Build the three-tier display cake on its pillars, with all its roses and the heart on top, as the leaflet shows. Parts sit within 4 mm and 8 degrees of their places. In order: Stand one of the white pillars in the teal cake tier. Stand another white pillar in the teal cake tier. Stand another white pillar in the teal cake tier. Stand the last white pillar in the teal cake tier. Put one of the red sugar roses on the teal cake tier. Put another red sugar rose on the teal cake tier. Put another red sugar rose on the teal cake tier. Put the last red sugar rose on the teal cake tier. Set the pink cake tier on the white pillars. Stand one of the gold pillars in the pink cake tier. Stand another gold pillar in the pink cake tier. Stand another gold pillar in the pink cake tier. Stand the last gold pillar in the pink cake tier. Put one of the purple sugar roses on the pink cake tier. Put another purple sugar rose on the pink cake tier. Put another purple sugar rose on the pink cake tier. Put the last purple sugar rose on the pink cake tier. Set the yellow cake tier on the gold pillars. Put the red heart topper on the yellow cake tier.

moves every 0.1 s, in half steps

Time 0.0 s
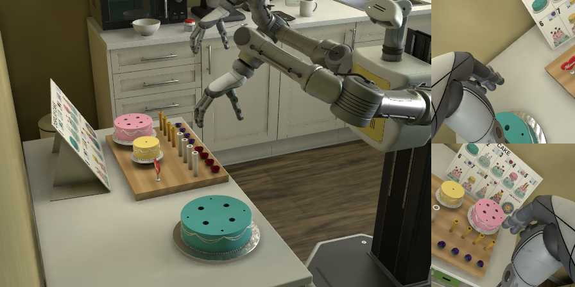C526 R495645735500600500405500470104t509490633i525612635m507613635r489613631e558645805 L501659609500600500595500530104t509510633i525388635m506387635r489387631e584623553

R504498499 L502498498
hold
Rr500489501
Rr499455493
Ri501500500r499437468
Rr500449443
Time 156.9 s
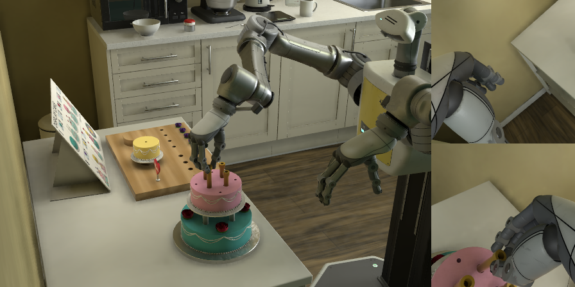C526 R494674563500600500420500440007t516537634i526561635m507559635r489547560e532614667 L568648492500600500597500523104t509510633i525388635m506387635r489387631e675622494

R502536504t501513496
R502520504t501513496
R504508502t501513496
Rt501513496
R502498502t501513496
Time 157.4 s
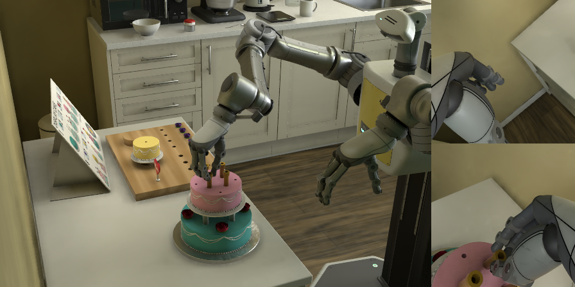C526 R494678563500600500420500440007t516537634i526561635m507559635r489547560e531617668 L568648493500600500597500523104t509510633i525388635m506387635r489387631e675622494

Rt501513496
Rt500507498i499497499m499497499
R502500504t500499500i500500501m500499500
Ri500501500m500501500
hold
R502500502t500500499i500501500m500501500
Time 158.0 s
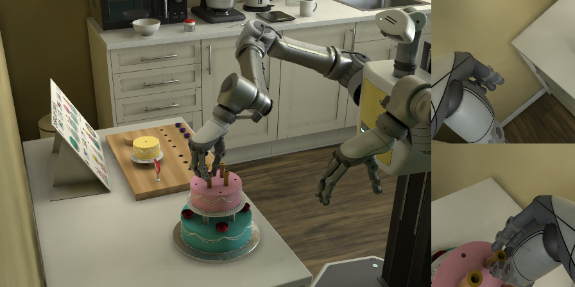C526 R493679563500600500420500440010t516535634i526563635m507560635r489547560e531617668 L568648492500600500597500523104t509510633i525388635m506387635r489387631e675622494

Rt500499500i500502500m500502500
Rt499495500i500506500m500506500
Rt499492501i500509500m500512500r500498505
R502488502t498490500i500511500m500514500
R502472502m500509500r500499506
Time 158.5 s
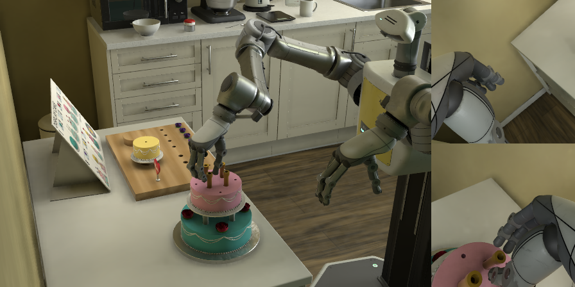C526 R494678563500600500420500440029t515527634i526572636m507572635r489545564e531617668 L568648492500600500597500523104t509510633i525388635m506387635r489387631e675622494

R499460512500502500500t500497500r500499506
R497456530500506500500t500501500
R493466558500508500500t500501500r500499503e502472540
R488484585500508500500
R484500603500508500500
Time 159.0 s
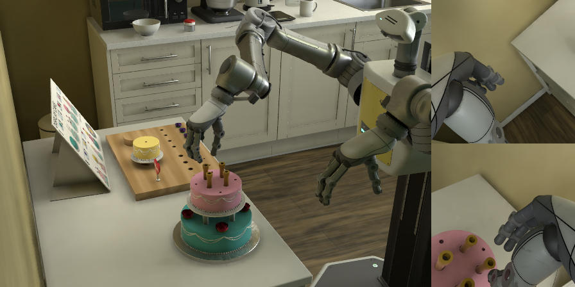C526 R491670577500600500417499444035t514525634i526576635m507576635r489544571e531611678 L568648492499600500597500523104t509510633i525388635m506387635r489387631e675622494

R484512609500508500500r500500501
R484518607502506500500e496502586
R484520605502506498500e500504584
R484520603500506498500e504508583
R484522605500508498500e506512583
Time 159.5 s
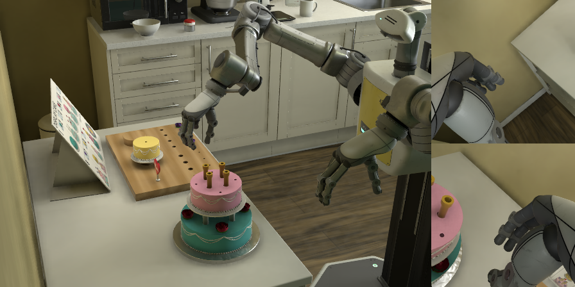C526 R486675605500600499414499450035t514525634i526576635m507576635r489544571e531612703 L568649492500600500597500523104t509510633i525388635m506387635r489387631e675622494

R484522605500508500500e510514581
R484524605502508500500e512516580
R486524605502510500500e517516576
R484522603500510498500e521514574
R484522603500510498500e523516573
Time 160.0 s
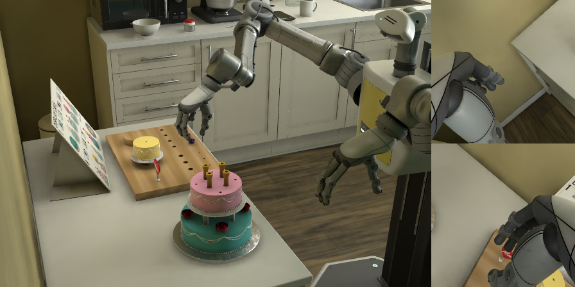C526 R482682634500600500409500458035t514525634i526576635m507576635r489544571e535616727 L568648493500600500597500523104t509510633i525388635m506387635r489387631e675622494

R484522603502510500500e527514571
R484522605502510500500
R484522605500510500500
R484522603500508500500
R484522605500508500500
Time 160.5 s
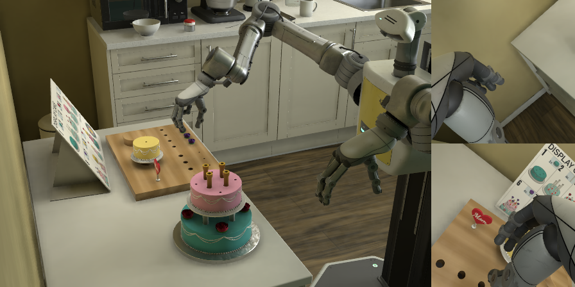C526 R477688662500600500406500465035t514525634i526576635m507576635r489544571e544621746 L568648493500600500597500523104t509510633i525388635m506387635r489387631e675622494

R484522605500510500500e539508552
R484522603500510500500e538508546
R484522603502510500500
R484522605502510500500
R484522603500508500500
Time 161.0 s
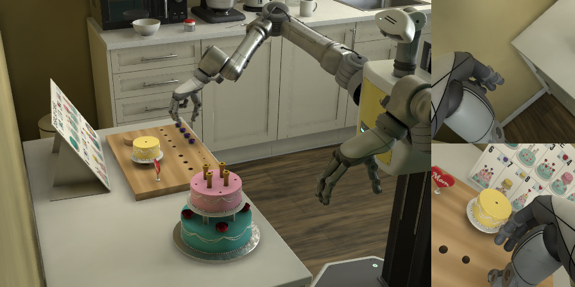C526 R472695690500600500403500474035t514525634i526576635m507576635r489544571e555624760 L568648493500600500597500523104t509510633i525388635m506387635r489387631e675622494

R484524603500506500500
R484526601500506500500
R486530601500508500500e526508523
R487536597500508500500e522506518
R485542595500508500500
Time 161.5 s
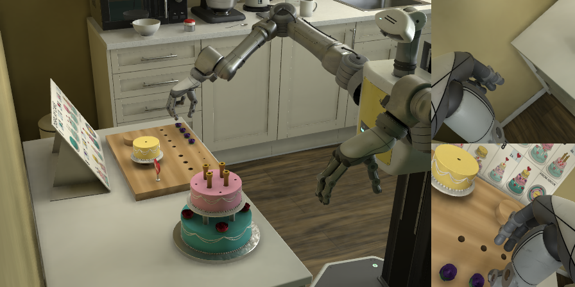C526 R468702714500600500402500480035t514525634i526576635m507576635r489544571e564627768 L568648493500600500597500523104t509510633i525388635m506387635r489387631e675622494

R488550583500508500500
R490552563502508502500
R494546542502508502500
R498536520
R501522506500504500500
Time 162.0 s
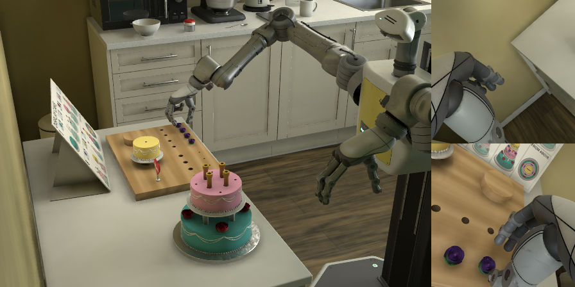C526 R465715730500600500401500486035t514525634i526576635m507576635r489544571e565632770 L568648493500600500597500523104t509510633i525388635m506387635r489387631e675622494

hold
hold
hold
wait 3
R500498498
hold
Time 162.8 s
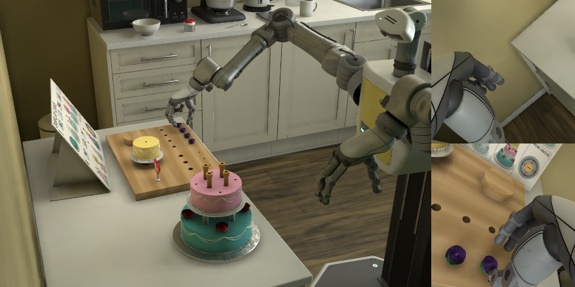C526 R465716729500600500401500487035t514525634i526576635m507576635r489544571e565633770 L568648493500600500597500523104t509510633i525388635m506387635r489387631e675622494

hold
hold
R506512503500500502500t500503500i500496500m500496500
R510526503t501504500i500495500m500495500
R508528503i500495500m500495500
R504522500t500503501i500495500m500495500
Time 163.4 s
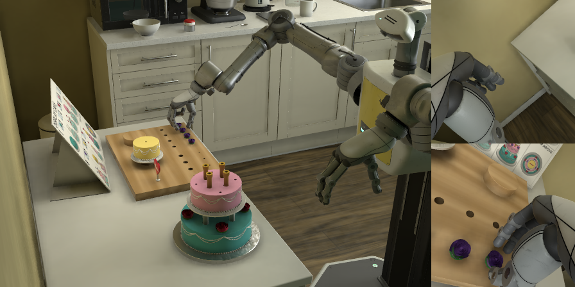C526 R466720729499600500401499487028t515528634i526572635m507572635r489544571e564635771 L568648493500600500597500523104t509510633i525388635m506387635r489387631e675622494

R502512500t500503501i500495500m500495500
R502504500t501504500i500495500m500494500
Rt500501500i499494500m500494500
R502498500t501505499i499498499m499498499
Rt501510497i499497498m499497497r500500498
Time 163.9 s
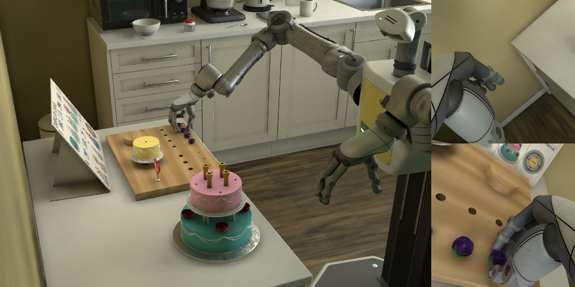C526 R466723729499600500401499487020t515530635i526566636m507566636r489544571e564636770 L568648493500600500597500523104t509510633i525388635m506387635r489387631e675622494

Rt502515496i499495498m499495497r500500497
Rt501514496r500500497
R502496500t501512497i499493498r500500497
R502484500t500511497m500494498r500500497
R502470500t500511497r500500497
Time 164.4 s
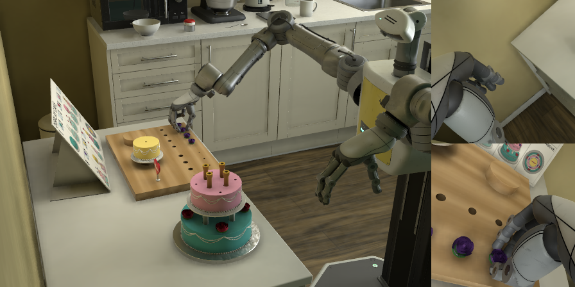C526 R466722729499600500401499487016t516534634i526566635m506565635r489544567e564635771 L568648493500600500597500523104t509510633i525388635m506387635r489387631e675622494

R502462500t500511497m500495498r500500497
R502456496t500511497r500501497
R506446482t500511497r500501497e503474494
R508438463t499511497r500501497e501472492
R514438437500502500500t499511497r500501498
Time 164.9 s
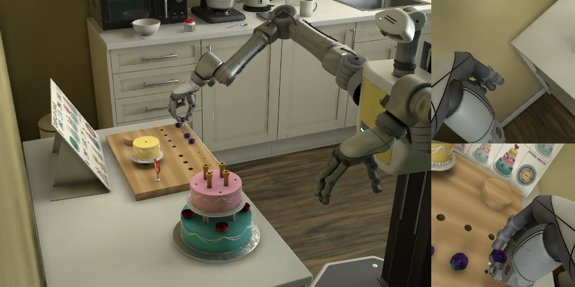C526 R467710727499600500401499487015t516534634i526566635m506565635r489545562e567629770 L568648493500600500597500523104t509510633i525388635m506387635r489387631e675622494

R520446418t499510497
R521456408t499510497r500501499
R521464404500502500500t499510497
R521470402t499510497
R521472402t498510497e459482462
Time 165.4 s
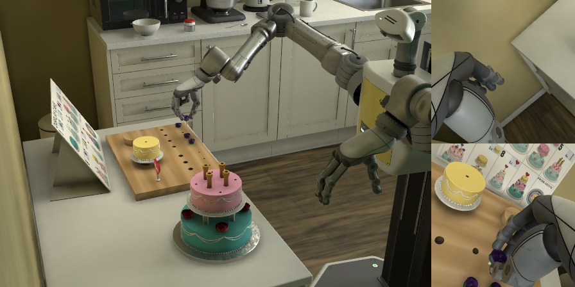C526 R472697700499600500401499489015t516534634i526566635m506565635r489546560e560627765 L568648493500600500597500523104t509510633i525388635m506387635r489387631e675622494

R521476402t498510497
R522476400500502498500t498510497
R524478400t498510497
R522478400t498510497
R521478402500502500500t498510497e454482437
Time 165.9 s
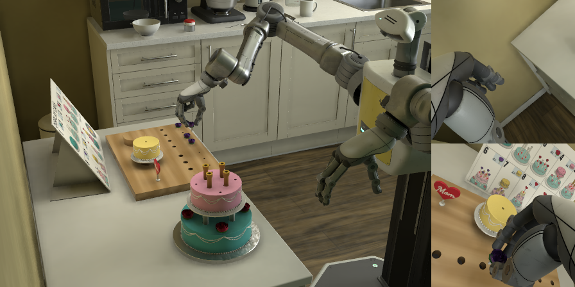C526 R478691673500600500400500490015t516534634i526566635m506565635r489546560e548623752 L568648493500600500597500523104t509510633i525388635m506387635r489387631e675622494

R523478402t497510497e455478429
R523476402t497510497e457482428
R521476402498502500500t497510497e459484424
R521478402t497510497e462484418
R521478402t497510497e466482414
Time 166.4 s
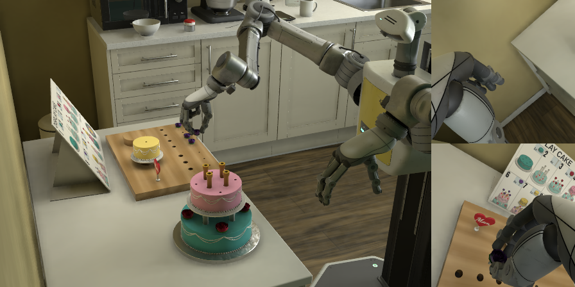C526 R483686648500600500400500492015t516534634i526566635m506565635r489546560e537617732 L568648493500600500597500523104t509510633i525388635m506387635r489387631e675622494

R521478402500500502500t497510497
R521476402500502502500t497510497
R523478404t496510497
R523476402t496510497e485484404
R523478402t496510497e491482401
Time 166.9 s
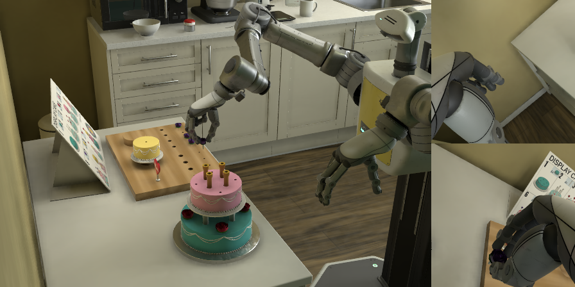C526 R489680620499600500400499493015t516534634i526566635m506565635r489546560e531613707 L568648492500600500597500523104t509510633i525388635m506387635r489387631e675622494

R521478402500502500500t496510497
R521480404t496510497
R521482406t496510497
R520488414498500502500t495510497e506500412
R517492429498502502500t495510497e509500425
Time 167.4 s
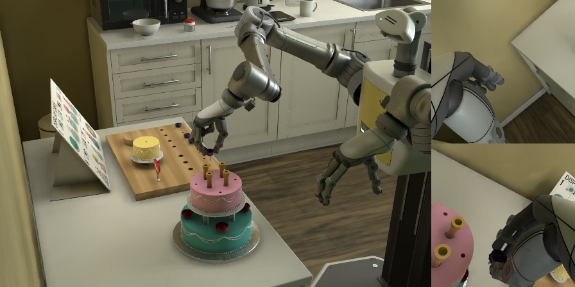C526 R494676593500600501400500495015t516534634i526566635m506565635r489546560e531611682 L568648492500600500597500523104t509510633i525388635m506387635r489387631e675622494

R513500453t495509497
R508504475t495509497
R505504490t495510497i499494498
Rt495511497
Rt495511497
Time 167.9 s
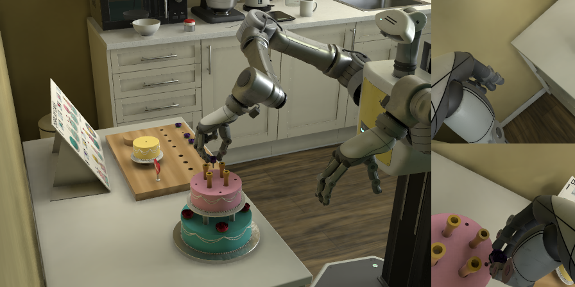C526 R496676583499600500400499496015t516534634i526565635m506565635r489546560e532612674 L568648493500600500597500523104t509510633i525388635m506387635r489387631e675622494

Rt495511497
Rt495511497
Rt495511497
R502498504t495511497
Rt495511497
R502498504t495511497
Rt495511497
Rt495511497
Rt495511497
